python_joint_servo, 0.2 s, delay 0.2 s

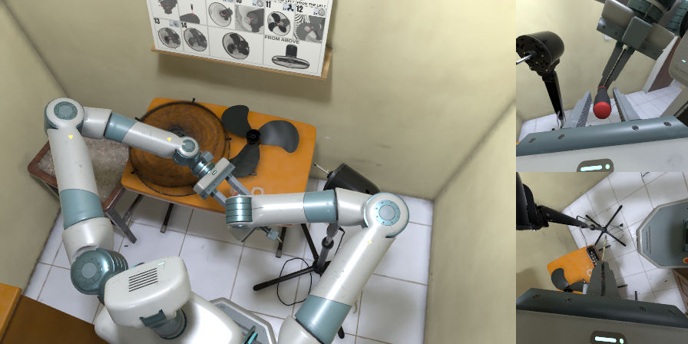R joints 101 13 -89 133 -92 97 -132, 424 -13 949, 28 -7 -96, -91 30 -29, 4. L joints 103 52 -124 124 -4 28 91, 439 42 959, -18 -92 -34, -96 10 25, 52. Torso joints 627. Base. Camera 29 -257 2259, 37 23 -90, 48 -88 -3
right.servo_j([1.759, 0.224, -1.559, 2.323, -1.610, 1.690, -2.312])
right.gripper.move(0.004)
left.servo_j([1.794, 0.903, -2.156, 2.164, -0.075, 0.489, 1.593])
left.gripper.move(0.052)
torso.move(0.627)
base.move(0.000, 0.000, 0.000)

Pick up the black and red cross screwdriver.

right.servo_j([1.760, 0.223, -1.558, 2.324, -1.611, 1.689, -2.310])
right.gripper.move(0.000)
left.servo_j([1.762, 0.866, -2.137, 2.178, -0.067, 0.431, 1.583])
